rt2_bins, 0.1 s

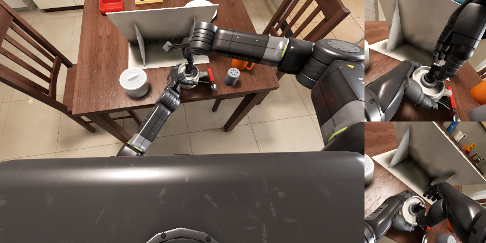R 524 -40 134, 0 0 -100, 98 17 0, 58, tips 15 9 125, 21 82 125, 4 84 125, -13 83 121, -27 85 109. L 521 -41 51, 48 -70 -53, -83 -56 -2, 96, tips 16 9 123, 22 -108 123, 5 -107 126, -12 -103 122, -28 -101 104. Base. Camera 51 -2 656, 37 -1 -93, -3 -100 0

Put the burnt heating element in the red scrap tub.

0 128 128 126 128 128 128 120 128 129 128 128 127 128 128 126 128 128 126 128 128 126 128 128 128 128 128 128 128 25 128 129 128 128 127 128 128 128 128 128 128 128 128 128 128 128 128 128
